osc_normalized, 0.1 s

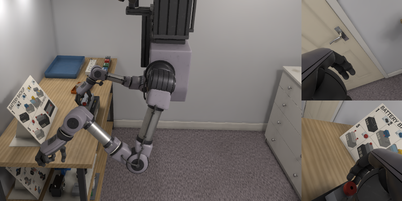R 482 -344 150, -1 -2 -100, 84 54 -2, 34, tips 15 23 124, 23 72 126, 5 71 125, -11 40 66, -27 38 59. L 469 349 281, -1 0 -100, -96 -26 1, 60, tips 15 -9 124, 24 -84 125, 5 -84 125, -11 -40 66, -27 -37 59. Base. Camera 110 1257 1099, -3 -87 -50, -100 1 4

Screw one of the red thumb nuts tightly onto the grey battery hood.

[0.001, -0.002, 0.000, 0.005, -0.001, 0.304, 0.39, -0.001, 0.018, 0.000, -0.003, -0.019, 0.000, 0.000, -0.016, 0.000, 0.000, 0.000, 0.000, 0.000, 0.000, 0.000, 0.000, 0.000, 0.000, 0.000, 0.000, 0.000, -0.25, 0.000, 0.000, 0.000, 0.000, 0.000, 0.000, 0.000, 0.000, 0.000, 0.000, 0.000, 0.000, 0.000, 0.000, 0.000, 0.000, 0.000, 0.000]
